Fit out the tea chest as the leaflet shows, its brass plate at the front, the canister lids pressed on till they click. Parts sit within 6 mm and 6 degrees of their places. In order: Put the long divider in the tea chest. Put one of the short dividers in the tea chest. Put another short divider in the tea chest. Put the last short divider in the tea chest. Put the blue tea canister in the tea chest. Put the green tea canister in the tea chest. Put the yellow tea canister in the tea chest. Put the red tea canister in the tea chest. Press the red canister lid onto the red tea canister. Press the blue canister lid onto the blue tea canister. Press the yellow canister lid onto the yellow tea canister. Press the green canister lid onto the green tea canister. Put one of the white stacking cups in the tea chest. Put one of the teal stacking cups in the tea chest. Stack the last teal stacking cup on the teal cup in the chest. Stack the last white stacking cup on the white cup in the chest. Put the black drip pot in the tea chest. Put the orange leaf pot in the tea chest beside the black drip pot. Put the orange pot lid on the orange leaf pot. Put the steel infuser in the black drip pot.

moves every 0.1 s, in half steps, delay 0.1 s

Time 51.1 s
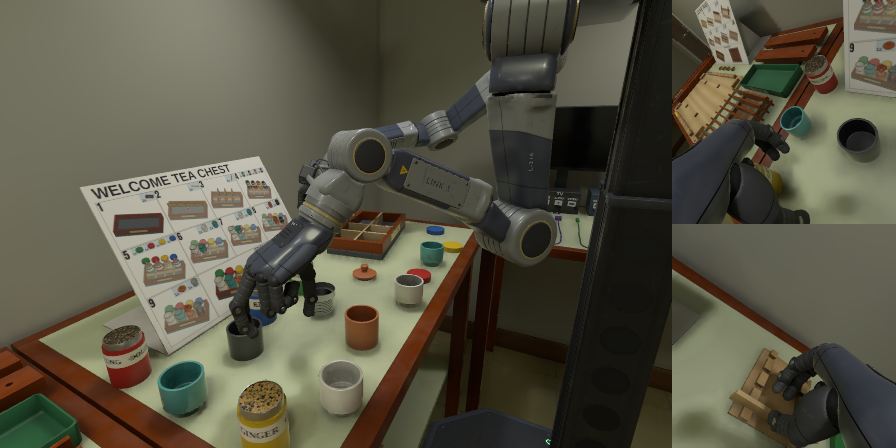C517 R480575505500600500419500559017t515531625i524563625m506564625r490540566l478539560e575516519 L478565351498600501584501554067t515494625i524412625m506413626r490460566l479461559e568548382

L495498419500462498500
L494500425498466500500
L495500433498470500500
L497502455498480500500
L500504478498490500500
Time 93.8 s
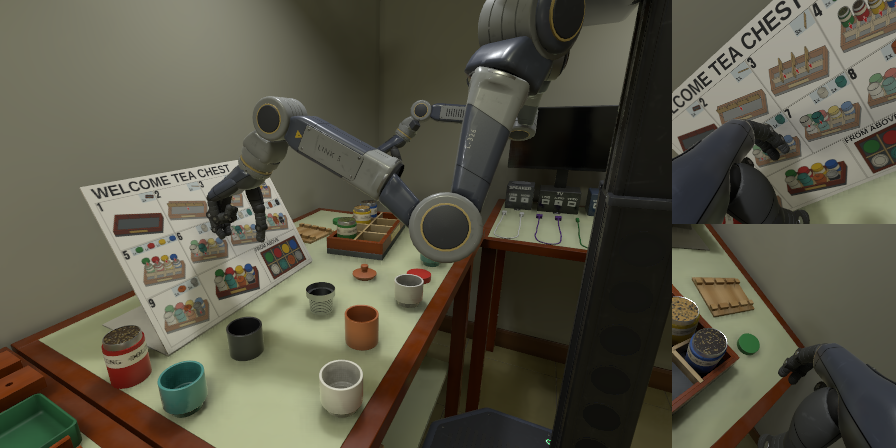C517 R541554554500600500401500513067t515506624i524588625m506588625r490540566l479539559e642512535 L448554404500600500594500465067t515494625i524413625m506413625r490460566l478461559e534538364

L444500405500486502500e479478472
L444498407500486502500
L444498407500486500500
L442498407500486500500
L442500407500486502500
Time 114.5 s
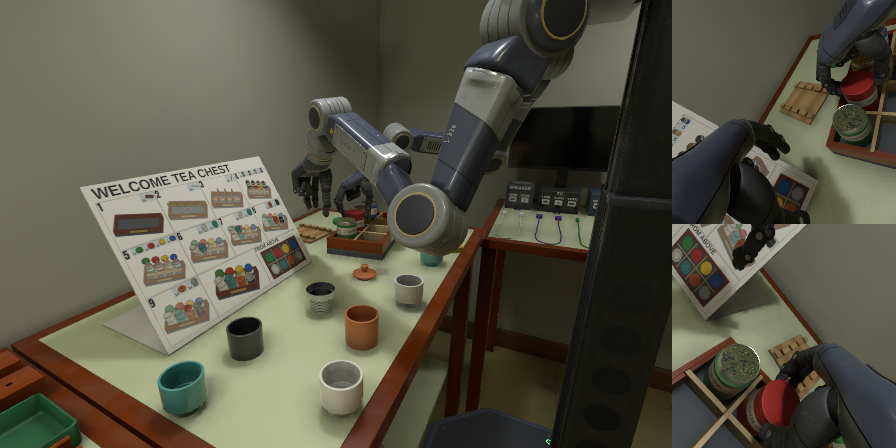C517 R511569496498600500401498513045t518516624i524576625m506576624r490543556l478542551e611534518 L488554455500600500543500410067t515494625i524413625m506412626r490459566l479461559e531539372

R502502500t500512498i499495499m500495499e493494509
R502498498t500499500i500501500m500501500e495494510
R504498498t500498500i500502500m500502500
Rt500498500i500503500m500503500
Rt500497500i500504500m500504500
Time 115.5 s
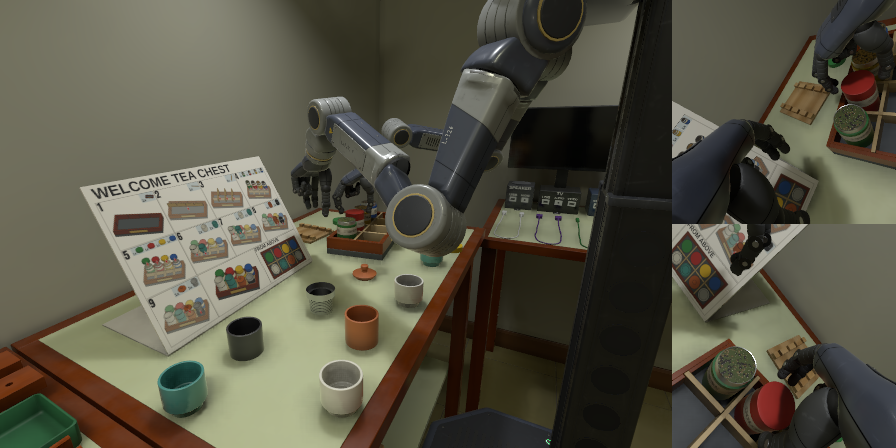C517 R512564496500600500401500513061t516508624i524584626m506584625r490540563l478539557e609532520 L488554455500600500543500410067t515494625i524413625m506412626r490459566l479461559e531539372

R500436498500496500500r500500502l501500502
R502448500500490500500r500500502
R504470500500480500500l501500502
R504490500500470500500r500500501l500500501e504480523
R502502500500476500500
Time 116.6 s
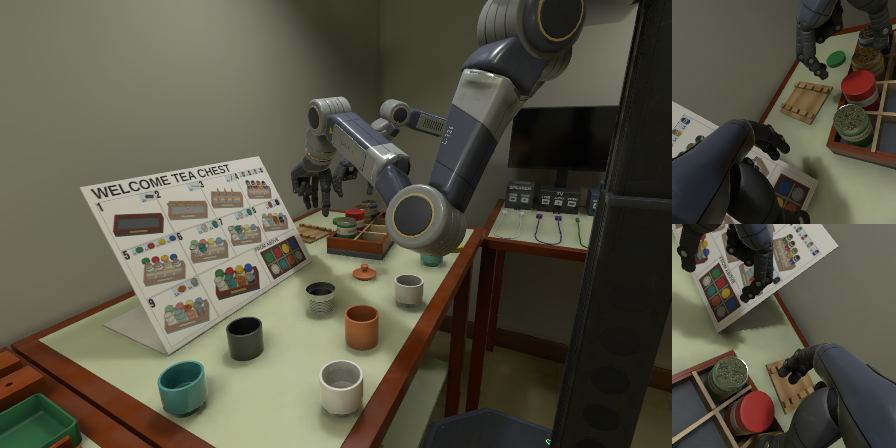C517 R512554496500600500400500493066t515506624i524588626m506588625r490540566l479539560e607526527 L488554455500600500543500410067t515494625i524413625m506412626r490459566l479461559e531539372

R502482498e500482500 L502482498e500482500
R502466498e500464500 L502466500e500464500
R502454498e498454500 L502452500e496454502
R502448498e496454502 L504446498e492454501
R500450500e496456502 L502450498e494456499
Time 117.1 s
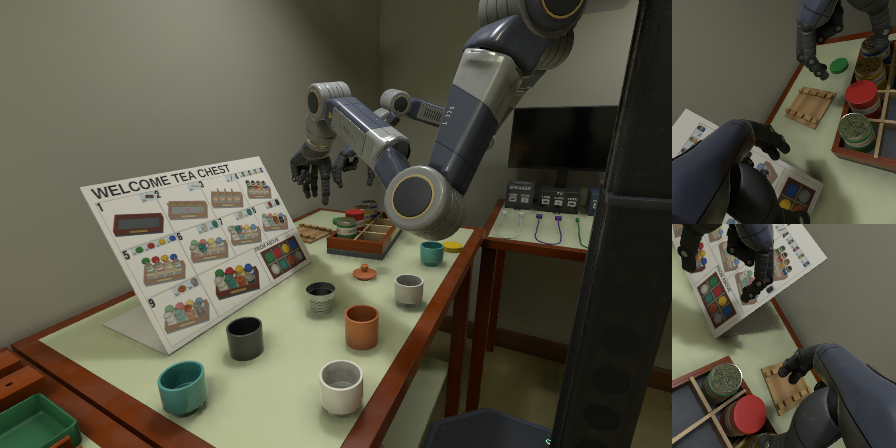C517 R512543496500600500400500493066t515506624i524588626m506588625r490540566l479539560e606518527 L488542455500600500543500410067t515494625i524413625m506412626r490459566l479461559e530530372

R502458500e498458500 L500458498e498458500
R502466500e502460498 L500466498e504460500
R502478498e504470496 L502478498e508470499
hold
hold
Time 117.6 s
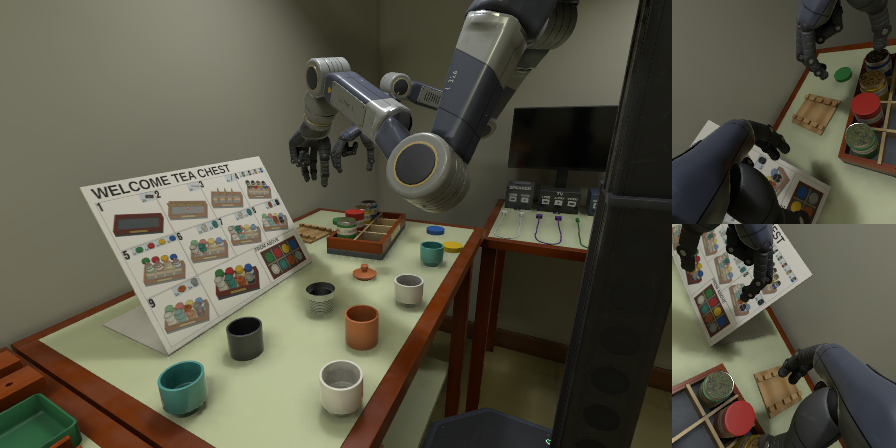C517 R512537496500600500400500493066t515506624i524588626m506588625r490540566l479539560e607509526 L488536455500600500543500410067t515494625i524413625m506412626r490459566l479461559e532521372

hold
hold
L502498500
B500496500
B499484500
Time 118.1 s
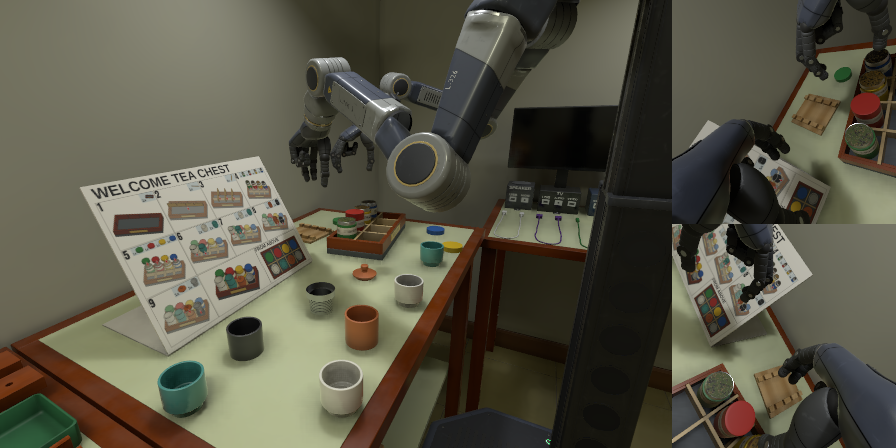C517 R512537496500600501400500493066t515506624i524588626m506588625r490540566l479539560e607509527 L488537456500600500543500410067t515494625i524413625m506412626r490459566l479461559e532522372

B498469500
B498459501
B498457501
B498463500
B499477500
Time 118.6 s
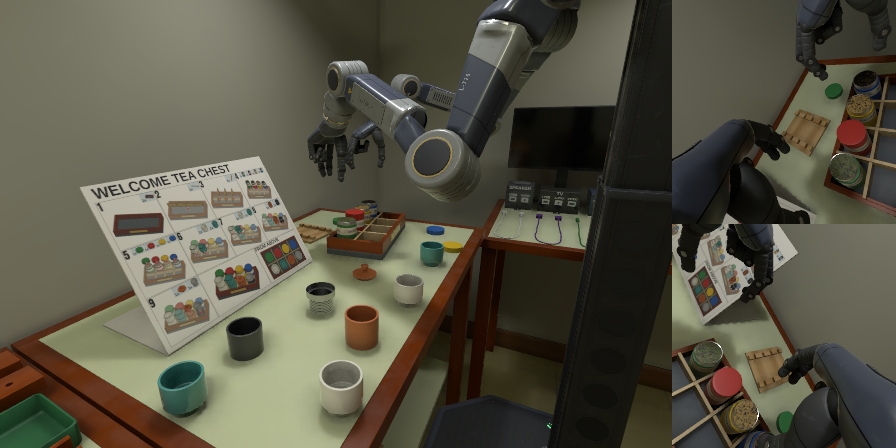C517 R525537516499600500400499493066t515506624i524588626m506588625r490540566l479539560e618509543 L501536475500600499543500410067t515494625i524413625m506412626r490459566l479461559e542521388

hold
hold
hold
R502498500500500500500
hold
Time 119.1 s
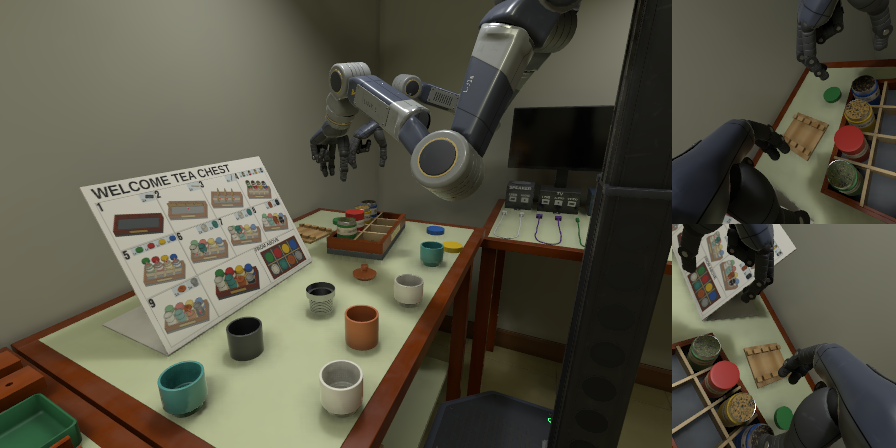C517 R522537513500600501400500492066t515506624i524588626m506588625r490540566l479539560e618509545 L499537472501600501543500410067t515494625i524413625m506412626r490459566l479461559e543522390

hold
hold
hold
hold
hold
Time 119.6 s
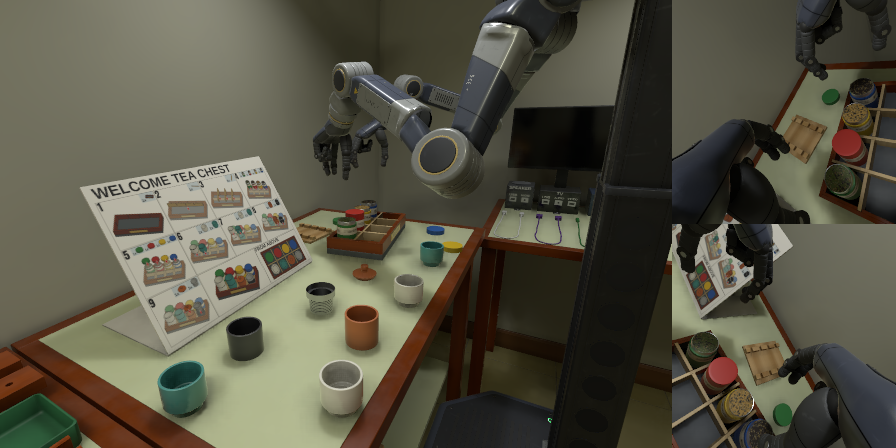C517 R523537514500600500400500493066t515506624i524588626m506588625r490540566l479539560e619509545 L500537474500600500543500410067t515494625i524413625m506412626r490459566l479461559e543521390

R508504503500498500500
R517510510500494500500
R532522518500486500500
R547536527500478500500
R560548537500470500500
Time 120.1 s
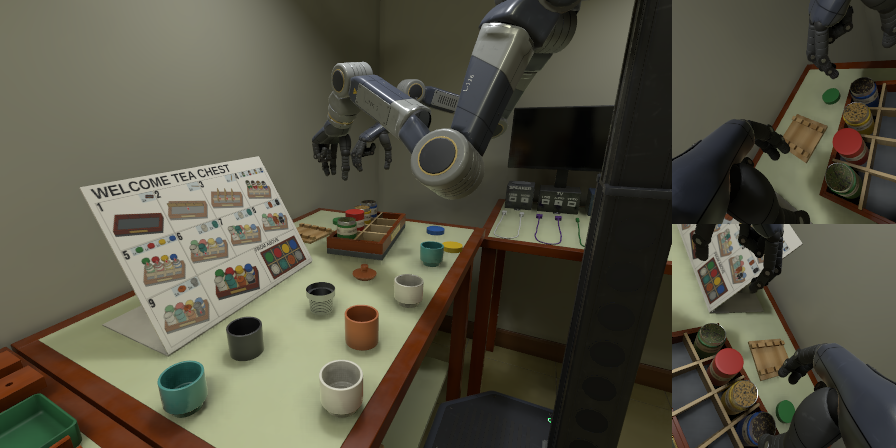C517 R531543519500600500402500480066t515506624i524588626m506588625r490540566l479539560e627511544 L500537473500600500543500410067t515494625i524413625m506412626r490459566l479461559e544522390

R570556540500464500500
R574556536500462500500e577496496
R577552531500462500500e569490498
R579542515500464500500e561490493
R581532493500464500500
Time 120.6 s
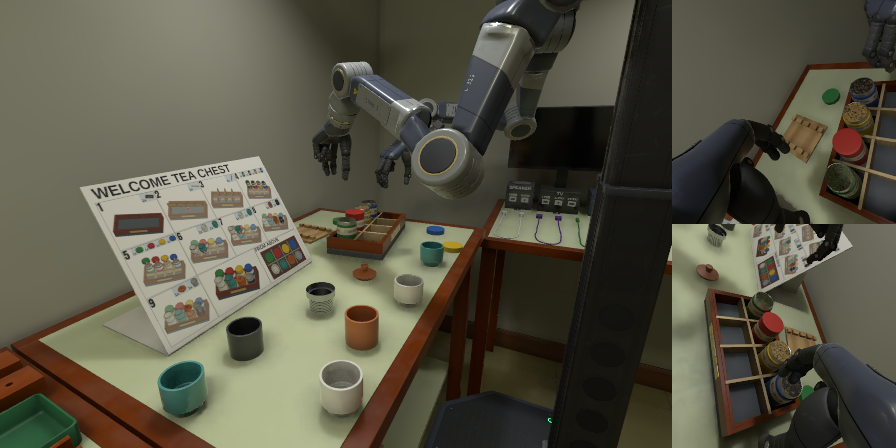C517 R549556526499600500413499451066t515506624i524588626m506588625r490540566l479539560e648511542 L500536474500600500543500410067t515494625i524413625m506412626r490459566l479461559e544521390

R582520469500462498500
R581512455500462498500
R576516450500462498500
R566528453500464498500
R551550461500476498500
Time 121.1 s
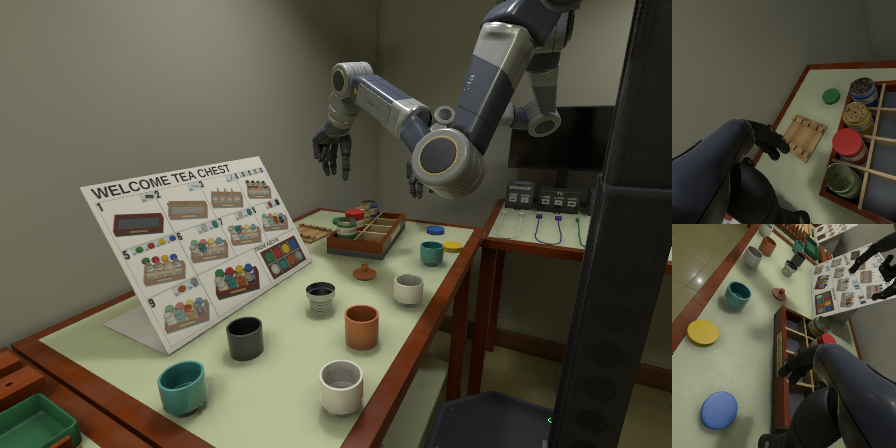C517 R571564515500600500437500422066t515506624i524588626m506588625r490540566l479539560e661508538 L500536473500600500543500410067t515494625i524413625m506412626r490459566l479461559e544521390

R535570474500488500500
R520574484500496500500
R509566493
R504546498
R502524498
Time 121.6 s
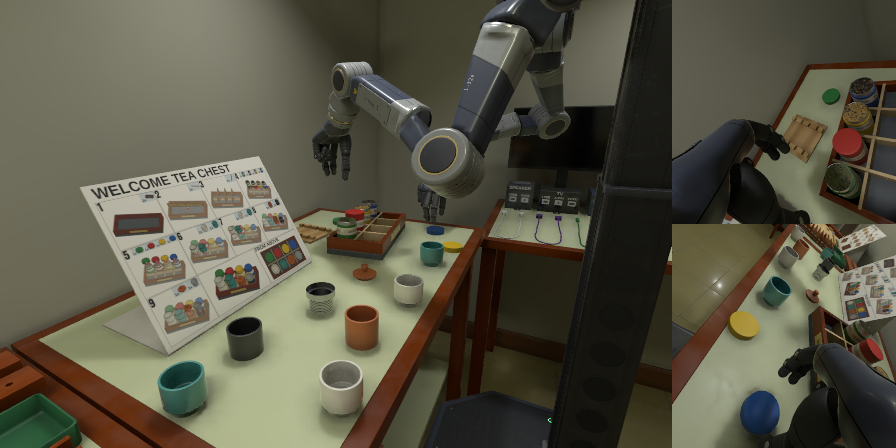C517 R575580512500600500439500421066t515506624i524588626m506588625r490540566l479539560e663511533 L500537473500600500543500410067t515494625i524413625m506412626r490459566l479461559e543521390

R500508498
hold
hold
hold
R502508500
R502516500t500502500i500498500m500498500
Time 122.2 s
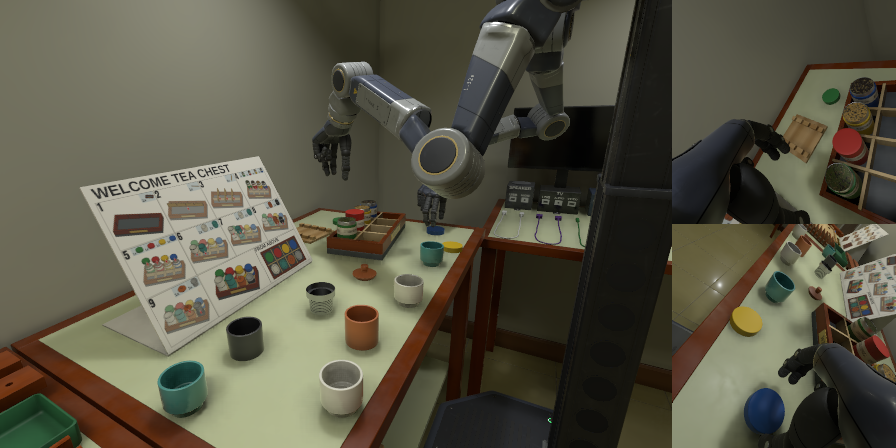C517 R575581512500600500439500421066t515506624i524588626m506588625r490540566l479539560e662511533 L500536473500600500543500410067t515494625i524413625m506412626r490459566l479461559e543521390

R502524500t500509500i499497500m500496500l500500499
R502528500t500504500i500498500m500497500l501500500
R500524500t500505500i500496500m500495500
R500516498t500504500i500496500m500495500
R502508498i500496500m500495500
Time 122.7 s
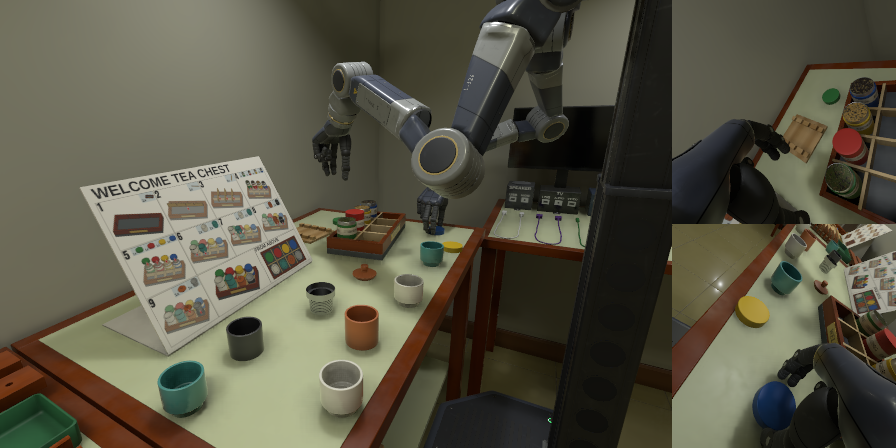C517 R575588512500600500439500421052t515514624i524582626m506581625r490540566l479539560e661513532 L500537473500600500543500410067t515494625i524413625m506412626r490459566l479461559e543521390

Rt500504500i500495500m500495500
Rt500499500i500495500m501500500
Ri500495500
Rt500511499m500495499
Rt502528495i499489498m499487497r500500497l500500498
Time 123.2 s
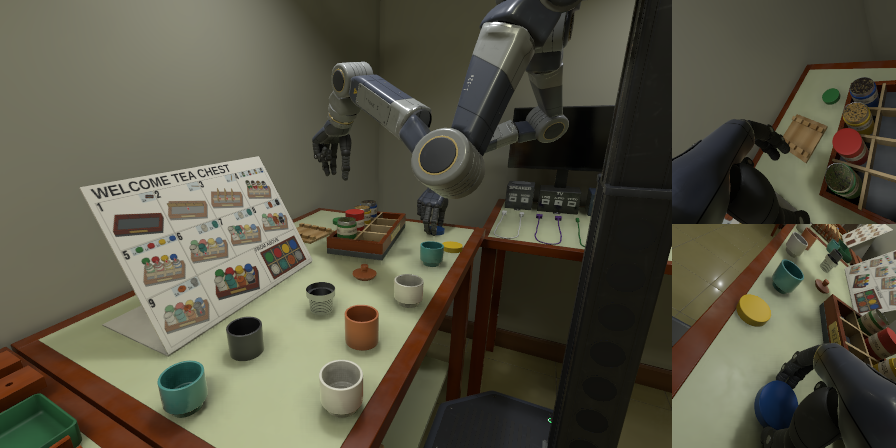C517 R575588512500600500439500421050t515514624i524578626m507579625r490540566l479539560e661513532 L500537473500600500543500410067t515494625i524413625m506412626r490459566l479461559e543521390

Rt504542487i498482496m499481494l500500497
Rt504542486i498479495m499479493r500500497
Rt504542486i498477495m500477493r500500497l501500497
Rr500500497
R500498500t504542485r500500497l501501498 L502498498
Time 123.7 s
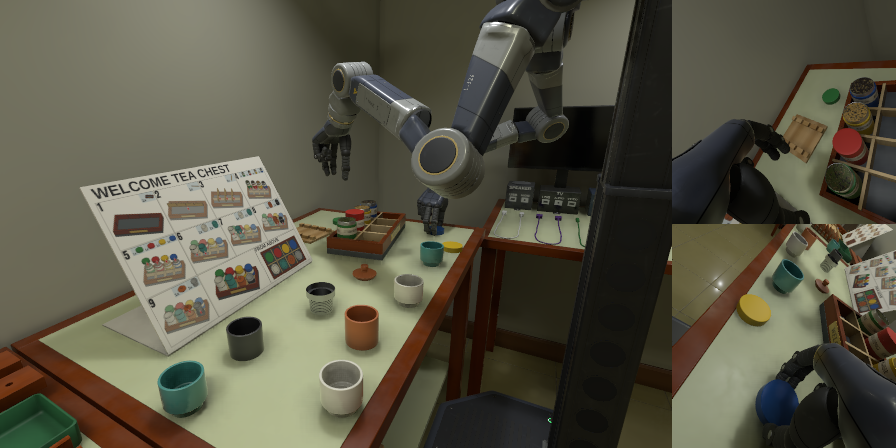C517 R575588512500600500439500421046t515517625i525577626m507578625r490540561l479539555e661513532 L500537473500600500543500410067t515494625i524413625m506412626r490459566l479461559e543521390

R500492500m499478493r500501497l500500498 L506494497500504500500
R500480498 L515488494500508500500
R500458498r500501497l500501498 L532480487500512500500
R498440500 L552476482500518500500
R485424504 L575474478500524500500
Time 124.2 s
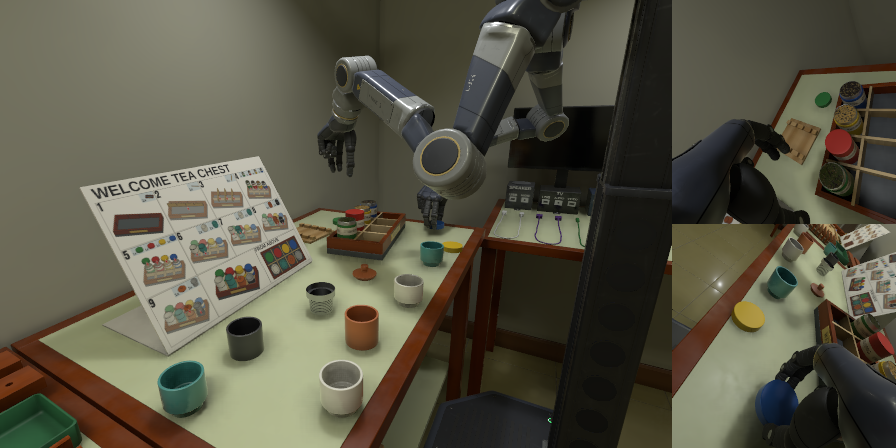C517 R574580513500600500439500421045t515517625i525577626m507578625r490541557l479540552e662511534 L506533471500600500534500406067t515494625i524413625m506412626r490459566l479461559e545522389

R473420507500502498500r499501499l500501499 L593476480500526500500
R463432508500510498500 L604484489500528500500e538516498
R456452511500520500500 L606494502500528500500
R448466512500530500500 L603508517498526500500
R442476514500536500500 L599520531498524498500
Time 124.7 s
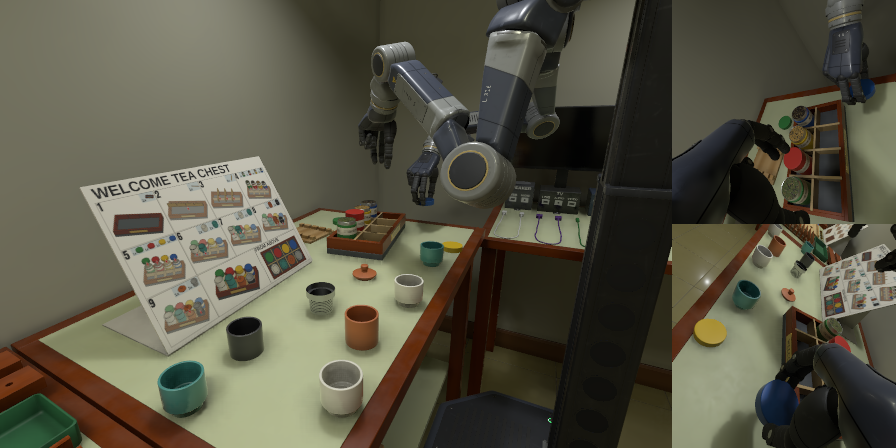C517 R563564516501600500428501430045t515517625i525577626m507578625r490542556l478541551e656511537 L533530471499600500510500401067t515494625i524413625m506412626r490459566l479461559e557527389

R434486517500538502500 L596530539500524498500
R427492520500536502500 L590536540500522500500
R434496517502530502500 L573538532500516500500e557510516
R446498514502524500500 L560536525500514500500e555508510
R452500513502522500500 L552534520502512500500e521502494
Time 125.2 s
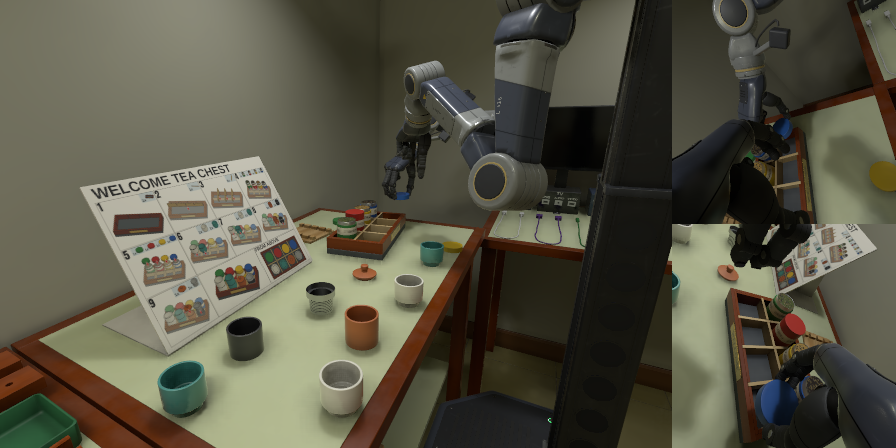C517 R546562521501600500411501455045t515517625i525577626m507578625r490542556l478541551e644516537 L555540480500600500492500400067t515494625i524413625m506412626r490459566l479461559e572530394

R446500512502526502500 L555540514502512500500e454488457
R436498515502530502500 L558554502500512500500e420476439
R432498515500530502500 L561566491500514498500e426472442
R434500515500528502500 L559578480500516498500e436470445
R446500514502524500500 L553586472500518498500e445468452
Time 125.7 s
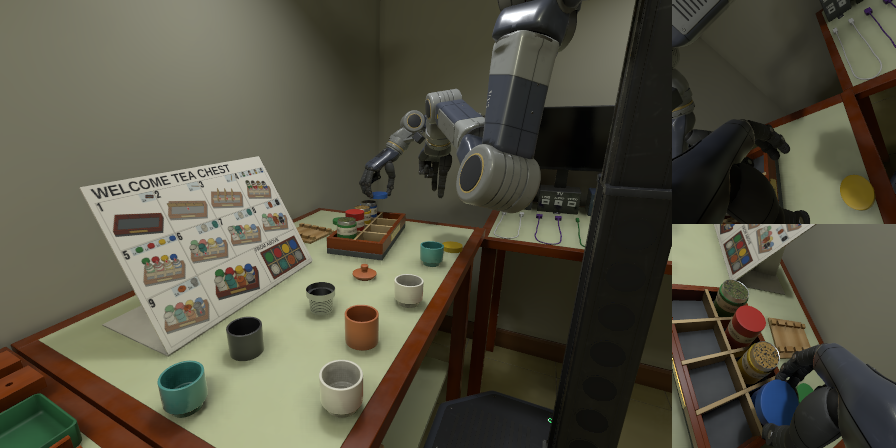C517 R529562525500600499402500479045t515517625i525577626m507578625r490542556l478541551e631517537 L570556481500600500479500402067t515494625i524413625m506412626r490459566l479461559e557525381

R469502509502516500500 L541594472500524498500e454472465
R487504505502508502500 L526594479502524500500e466480484
L513582489502518500500e480490498
L504562496500510500500e491498505
L502538498e495500506
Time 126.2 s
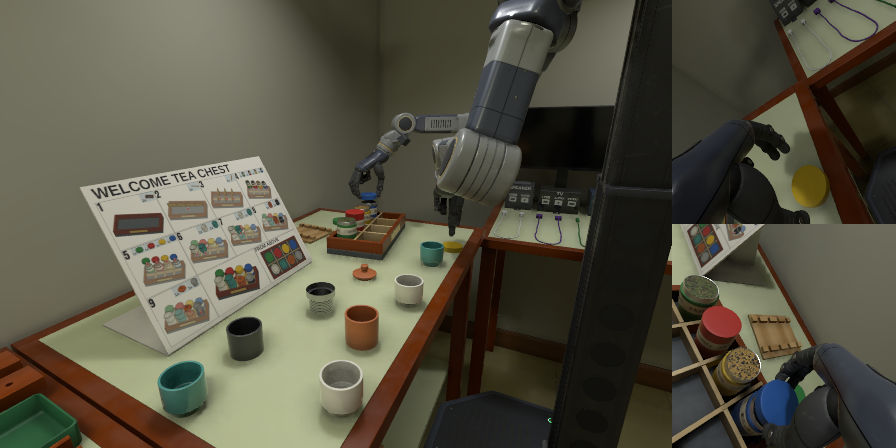C517 R524563527500600500401500487045t515517625i525577626m507578625r490542556l478541551e627517537 L576578476500600500463500407067t515494625i524413625m506412626r490459566l479461559e549521377

L502518498500502500500e498500502
L500506498
hold
Rt505543484i496478494r500501499l500501500
hold
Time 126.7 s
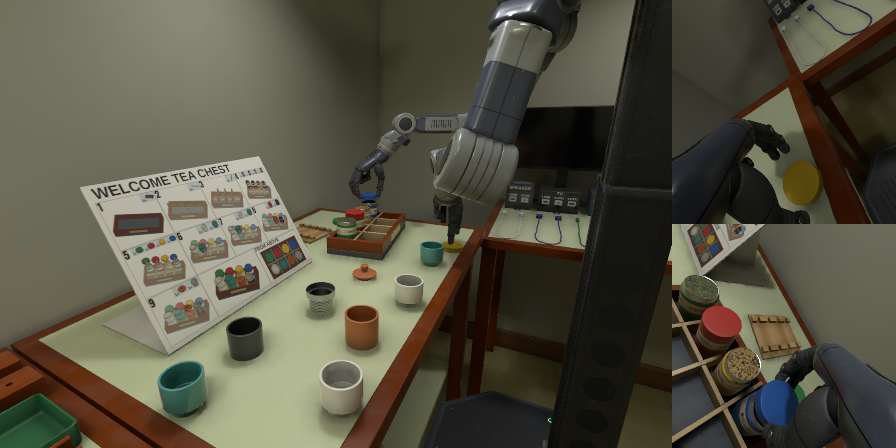C517 R524563527500600500401500487045t515517624i524577626m507578625r490542556l478542551e627517537 L576581476500600500462500408067t515494625i524413625m506412626r490459566l479461559e549521378

R502502498 L502502500
R504510500 L504508500502500500500
R504516500 L504516500t500498500i499501500m500501500
R504516500 L502526500t501487500i499506500m500507499r500500499l500499499
R502518498 L504528500t500496500i500505500m500505500r500501500l500500501
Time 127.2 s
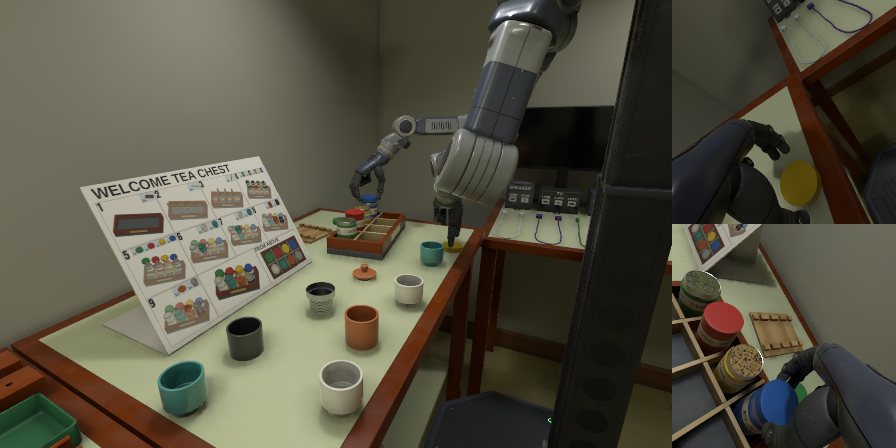C517 R525566527500600500401500487045t516517624i523578625m506578625r490543556l478542551e628517536 L576584477500600500462500408061t515491625i523415625m506415625r490459566l479461559e549521378

R502518498 L504522498t500496500i500505500m500505500l500500501
R502516498 L502514498t500497500i500505500m500505500r500500501
R502516500t503542485 Lt500497500i500505500m500505500
R502522500 Lt500496500i500505500m500505500
R502528500 Lt500494499i500503499m500503499r500500499
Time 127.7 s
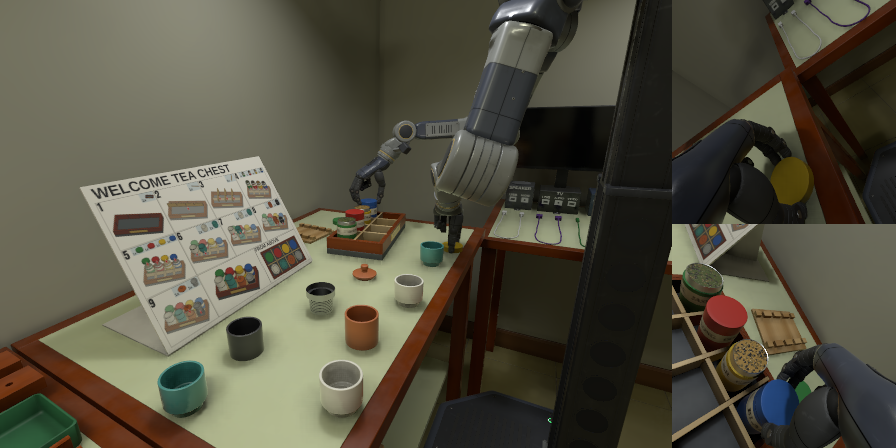C517 R524569527499600500401499487045t517516624i523577625m506577625r490543556l478542551e628518535 L577588476500600501462500408050t515487625i524422626m506422625r490460566l479461560e549521379

R502530500 Lt501477495i499510498m500509497r500500497l500500498
R504528500 Lt503462489i498517497m500516495l501500497
Lt504458487i498521496m500519494r500500497
Lt504458486i498524495m499522493r500500497l501499497
Lr500500497
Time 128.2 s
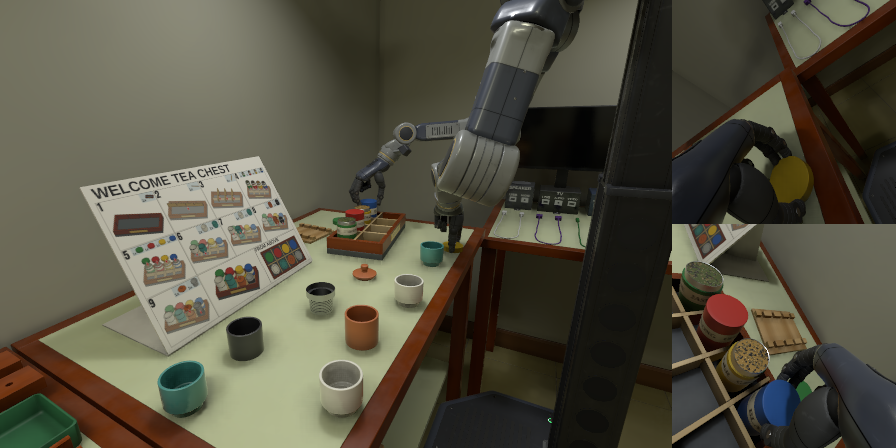C517 R524570527498600500401498487045t517516624i523576625m506576624r490543556l478542551e628518535 L577588476500600501462500408046t515484624i524422625m506423625r490460562l479461556e549521379

Lr500500497l500500498
Li497522495r500500497l500500498
hold
Lr500499497l500499498
L498502504
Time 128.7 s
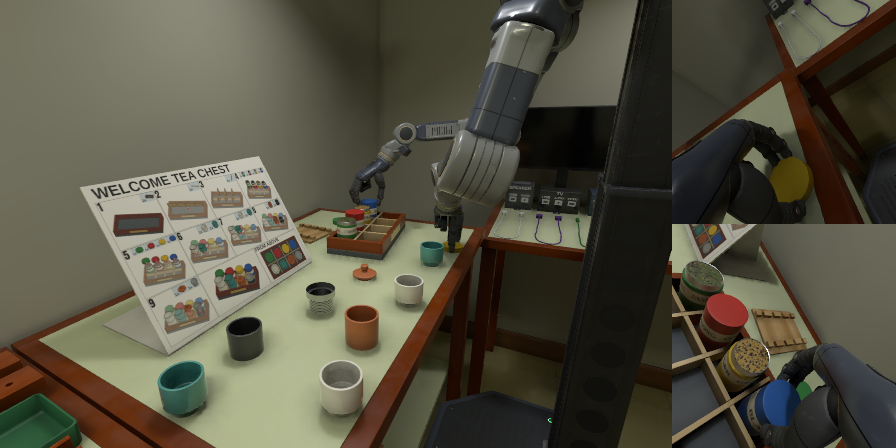C517 R524570527498600500401498487045t517516624i523576625m506576624r490543556l478542551e628518535 L577588476500600501462500408046t515484624i524423625m505423625r490459558l479460553e549521379

hold
Lr499499499l500499499
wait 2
R502514500 L498492500m501520494r500498499
R502506498t501534491i499485498m500485497 L498480500
R502502498t500512498i500495499m500495499 L498458502e501498492
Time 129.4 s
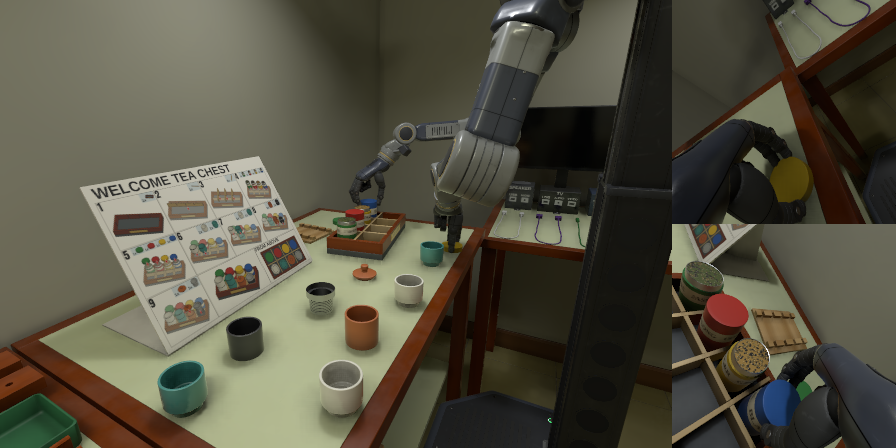C517 R524569527499600500401499487045t517515624i523576625m506576624r490543556l478542551e627518535 L577587477500600500462500408046t515484624i524423625m505423625r490457556l478459551e549521379

R502500498t500499500i500501500m500501500 L498436502e501498492
R502498498t500498500i500502500m500502500 L492416501e497496494
Rt500498500i499503500m500503500 L484408500e496496498
Rt500497500i499504500m500503500 L470424501500492500500e502500498
R502498498t499493499i500507500m500507500r500498504l501498503 L455446503500482498500
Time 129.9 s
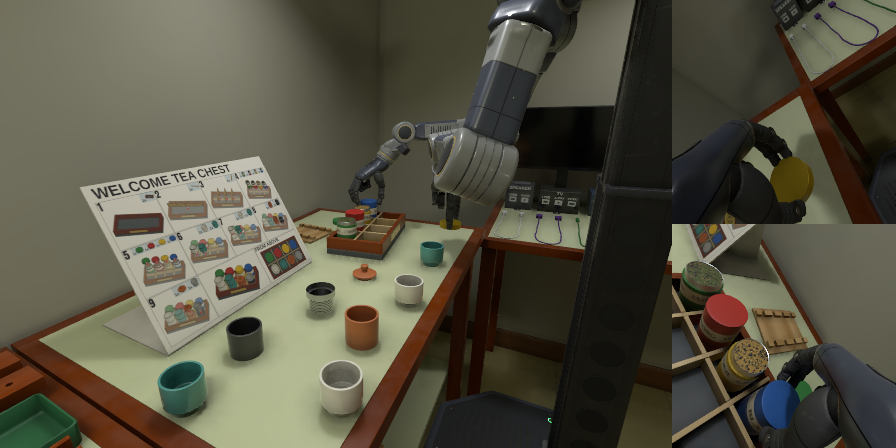C517 R524569527500600500401500487052t517512624i523579625m506580624r490543556l478542551e627518535 L573567477500600501462501407046t515484624i524423625m506423625r490457556l478459551e549521377

R502490498t499496500i501504501m500504501r500499504l500499503 L441464506498472498500
R502478500t499499500m500501501r500498507l500499504e497490512 L433476507498464500500
R502456502t499502500i501499500l500499502e496486520 L422488510500462502500
R500440504t499498500i500503500m500504500r500500504l500500502e494484521 L418496515500462502500
R498442514500506500500i500504500r500500502l501498503e490484519 L417500521500462500500
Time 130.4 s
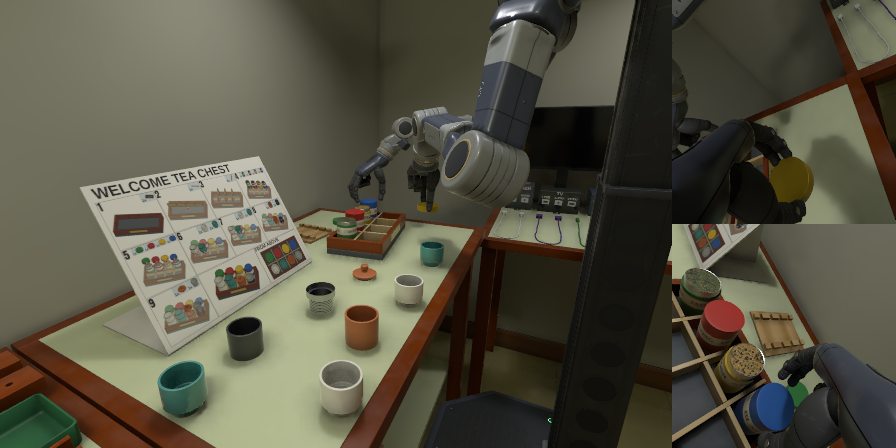C517 R524562527500600500401500487060t516508624i523584625m506583625r490540563l478540555e627516538 L555560480500600500491500400046t515484624i524423625m506423625r490457556l478459551e554523378

R495454524500514500500r500500502 L420500529500464500500
R493468531500524500500l501499503 L425500538500464502500
R492480537500534500500r500500501 L433502545500462502500e497514560
R491490541500536500500 L440502554500462502500e452496551
R489496545500536500500 L443498562502464502500e428482552
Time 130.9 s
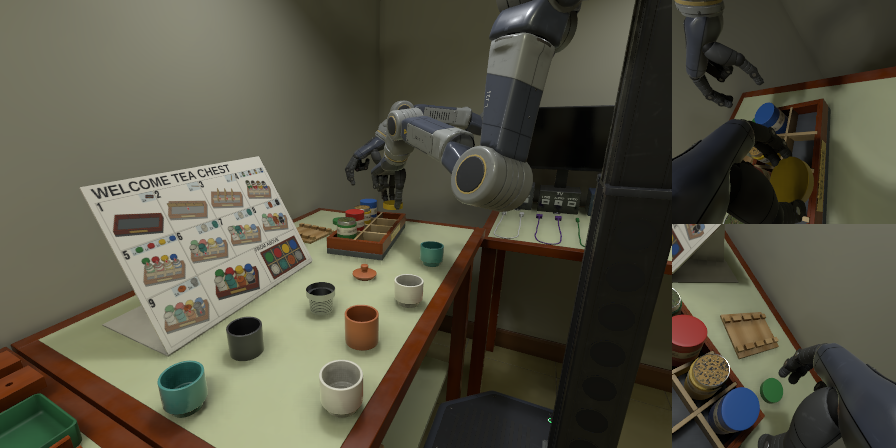C517 R522553535500600500400500508067t515506624i523588626m506588625r490540566l479539559e625515540 L534560490501600499527499404046t515484624i524423625m506423625r490457556l478459551e555527393

R489500549500538500500 L444498568502464502500
R489500547500536500500 L446498572502464502500
R492502533500526500500 L454500569502466502500
R498504520502516500500 L463504558502470502500
R501504506 L478508536502482502500
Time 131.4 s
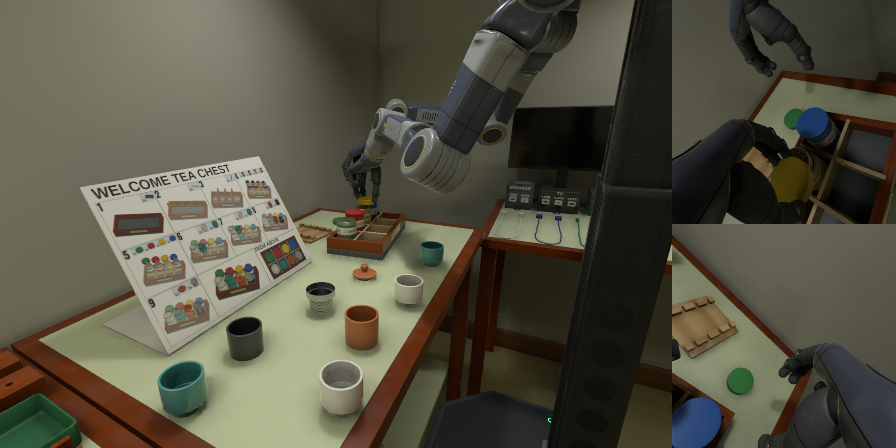C517 R519554547500600500407500538067t515506624i523588626m506588625r490540566l479539560e621515539 L519561509501600499559499419046t515484624i524423625m506423625r490457556l478459551e540520410

L492510515
L500506502
L500502498
hold
hold
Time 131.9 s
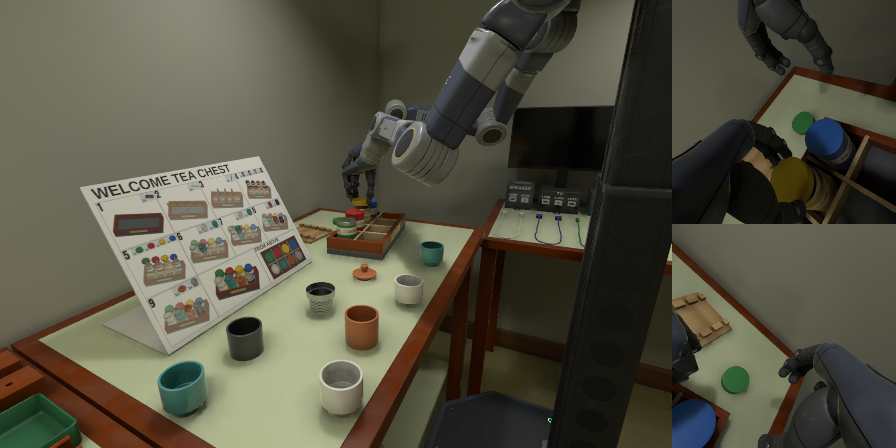C517 R519554547500600500408500538067t515506624i523588626m506588625r490540566l479539560e621515539 L517563511500600500561500421046t515484624i524423625m506423625r490457556l478459551e539520412

hold
hold
L502498496
L504496496
hold
hold
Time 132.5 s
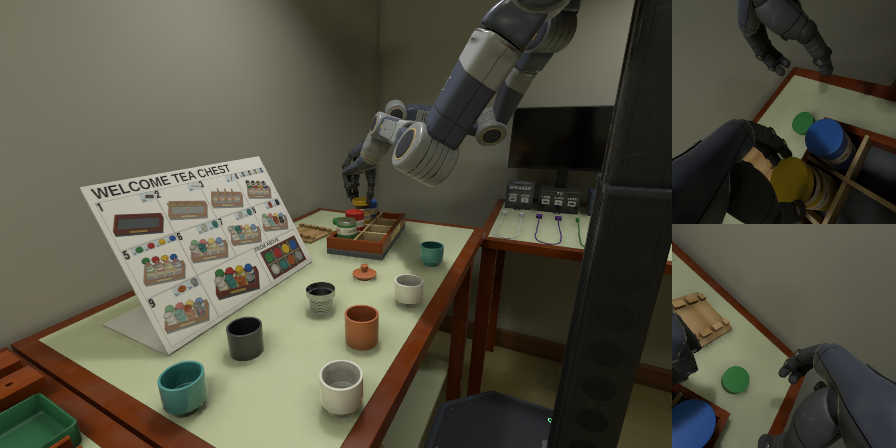C517 R519554548500600500408500538067t515506624i523588626m506588625r490540566l479539560e621515539 L518563511500600500561500420046t515484624i524423625m506423625r490457556l478459551e540520412

hold
L502508498
L502516498
L502518498
L502516498
L502516498
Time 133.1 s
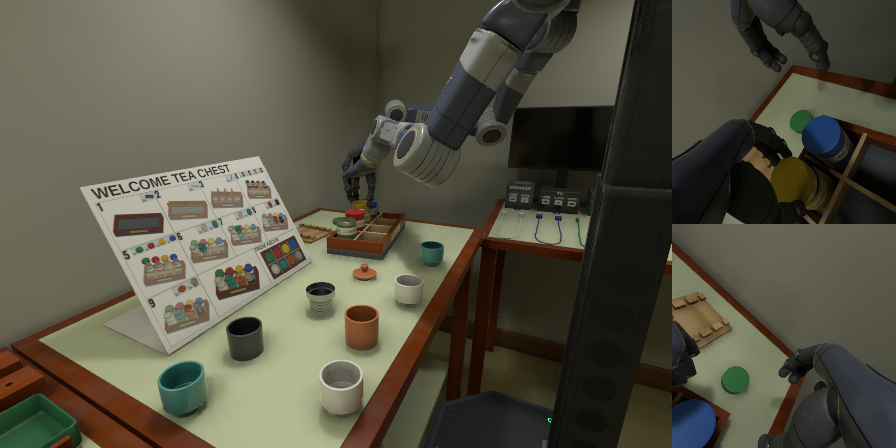C517 R519554548500600500408500538067t515506624i523588626m506588625r490540566l479539560e621515539 L518566512500600500561500421046t515484624i524423625m506423625r490457556l478459551e541520412

L502516498
L502516498
L502522496
L502526496e498500500
L502530496
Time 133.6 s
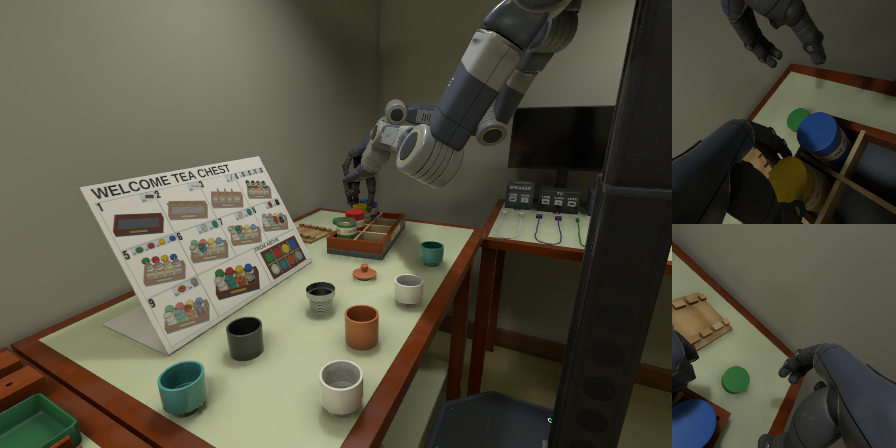C517 R519553547500600501408500538067t515506624i523588626m506588625r490540566l479539560e621515539 L518568512499600501561501420046t515484624i524423625m506423625r490457556l478459551e541521412

L500530496
hold
hold
hold
L502514496
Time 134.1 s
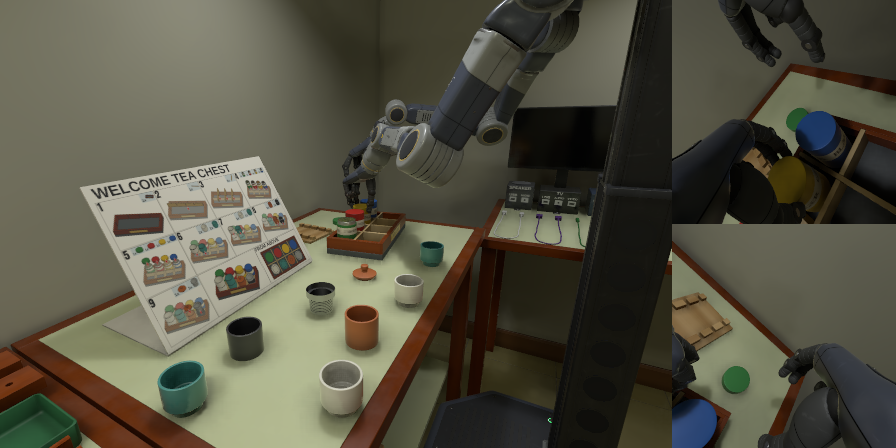C517 R519554547500600500408500538067t515506624i523588626m506588625r490540566l479539560e621515539 L518569512499600501560502420046t514485624i524424625m506425624r490457556l478459551e541521412

L502506496t503466491i498516497m500514496
L500502498t501488498i499506499m500505499
L502498496t500501500i500499500m500499500
L502498496t500502500i500498500m500498500
L502498496t500503500i500497500m500497500
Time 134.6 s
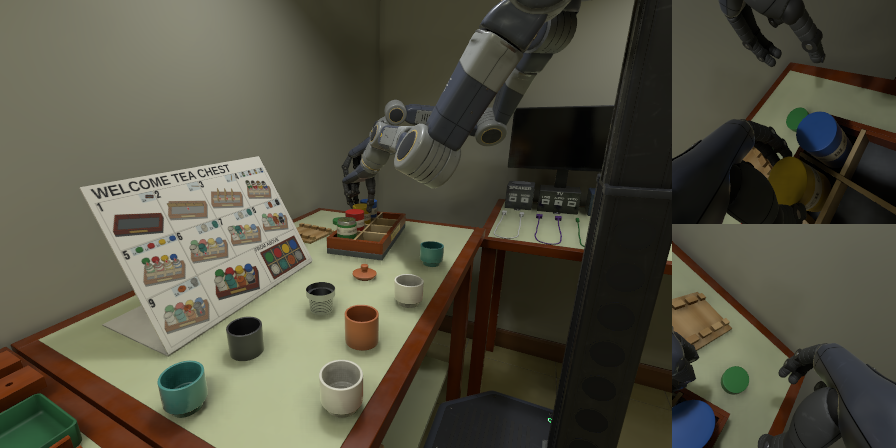C517 R519554548500600500408500538067t515506624i523588626m506588625r490540566l479539560e621515539 L518569512500600500561500420051t514488624i524422625m505423624r490457556l478459551e541521412

Lt500503500i500496500m500496500
L502496498t500505500i500493501m500493501r500502504l500501502
R502500498 L500490498t501503500i499496500m501495501r500501503l501502505
R500500498 L501480494t501503500i499496500m501496501r500502507l500501504
R496502498500502500500 L498466480500498500500t500503500i500495500m501495500r500500504
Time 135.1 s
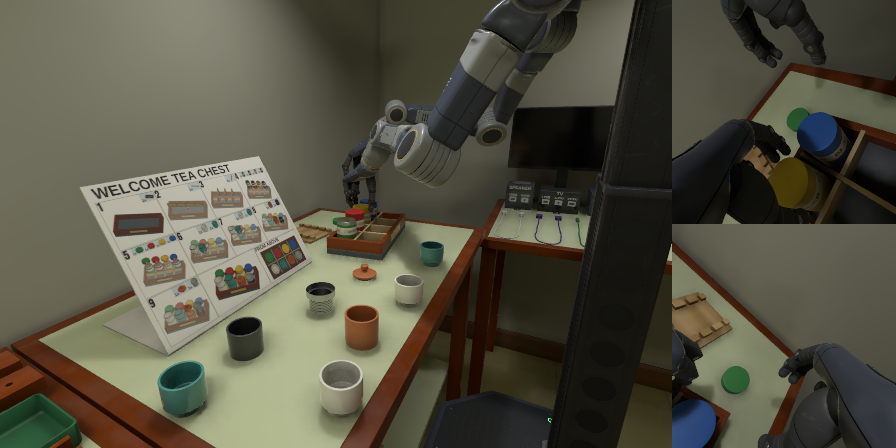C517 R519554548500600500408500538067t515506624i523588626m506588625r490540566l479539560e621515539 L518566511500600500561500421063t515493624i524415625m506415625r490459562l478460556e540520412

R487502494500504500500 L498456462502494500500t500503500i500496500m500496500r500500504l500500502
R471510491500508500500 L493468433500490500500r500500502
R457522487500510500500 L490486406500488500500r500500502e553528437
R445538484500514502500 L490496392500486500500l500500502e580532434
R441554485502516502500 L490500390498486500500r500501501
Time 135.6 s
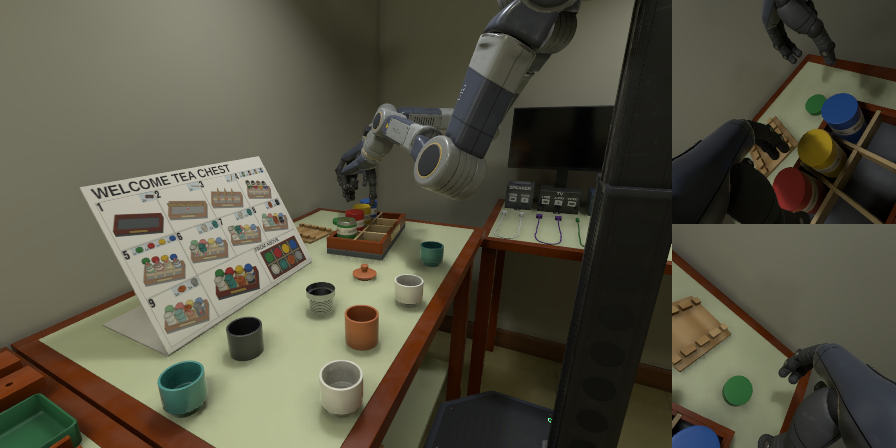C517 R510559546500600500411501546067t515506624i523588626m506588625r490540566l479539560e612513538 L515560492500600501568501427069t515495624i524412625m506412625r490459565l478460558e553527398

R455566487502512500500 L491502398498488500500r500501501l501500501
R469572493e461494486 L492500405498488500500r500501501l501500501
R484568496500500502500e475496487 L492498405500486500500e663504558
R496558500e485502486 L491500398500486500500e643486572
R502542500e491504489 L494504393498486500500e602478560
